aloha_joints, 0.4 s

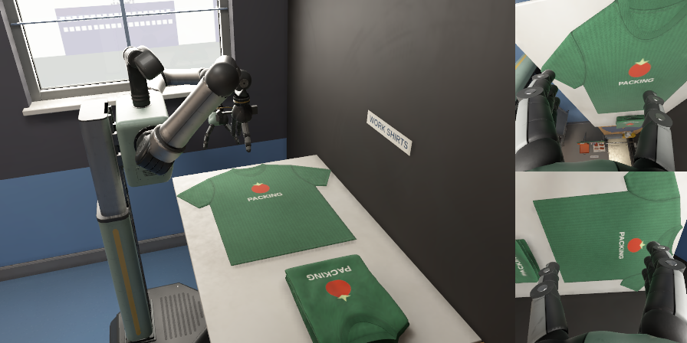R joints 142 22 -107 116 -71 44 95, 406 -59 1152, 0 0 -100, 0 100 0, 126, tips 0 -75 145, 23 74 147, 0 74 147, -23 74 147. L joints 93 81 -83 131 -78 23 -48, 377 270 989, -2 -42 -91, 98 -20 7, 126, tips 0 76 145, 23 -74 147, 0 -74 147, -23 -74 147. Torso joints 712. Base. Camera 61 -1543 1874, 23 84 -49, 96 -27 -2
[1.627, 1.413, -1.449, 2.286, -1.362, 0.405, -0.836, 1.00, 0.000, 0.076, 0.145, 0.023, -0.074, 0.147, 0.000, -0.074, 0.147, -0.023, -0.074, 0.147, 2.477, 0.377, -1.868, 2.022, -1.239, 0.775, 1.650, 1.00, 0.000, -0.075, 0.145, 0.023, 0.074, 0.147, 0.000, 0.074, 0.147, -0.023, 0.074, 0.147, 0.712, 0.000, 0.000, 0.000]

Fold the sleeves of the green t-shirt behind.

[1.877, 1.265, -1.733, 2.320, -1.366, 0.338, -0.632, 1.00, 0.000, 0.076, 0.145, 0.023, -0.074, 0.147, 0.000, -0.074, 0.147, -0.023, -0.074, 0.147, 2.477, 0.376, -1.868, 2.023, -1.239, 0.775, 1.651, 1.00, 0.000, -0.075, 0.145, 0.023, 0.074, 0.147, 0.000, 0.074, 0.147, -0.023, 0.074, 0.147, 0.712, 0.000, 0.000, 0.000]
